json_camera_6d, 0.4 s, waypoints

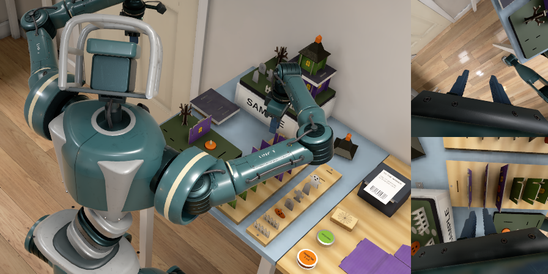R 211 -31 1756, -10 70 71, -47 59 -65, 16. L -229 -294 1845, -9 71 70, -1 70 -71, 48. Base. Camera 1320, 9 -70 -71
{"right": {"position": [0.211, -0.031, 1.756], "rotation": [0.877, 0.395, -0.273, -0.471, 0.593, -0.653], "gripper": 0.016}, "left": {"position": [-0.229, -0.294, 1.845], "rotation": [0.996, 0.068, 0.055, -0.009, 0.705, -0.709], "gripper": 0.048}, "base": [0.000, 0.000, 0.000]}

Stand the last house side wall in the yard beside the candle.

{"right": {"position": [0.256, -0.012, 1.762], "rotation": [0.732, 0.529, -0.429, -0.675, 0.481, -0.559], "gripper": 0.016}, "left": {"position": [-0.229, -0.294, 1.845], "rotation": [0.996, 0.068, 0.055, -0.009, 0.705, -0.709], "gripper": 0.048}, "base": [0.000, 0.000, 0.000]}
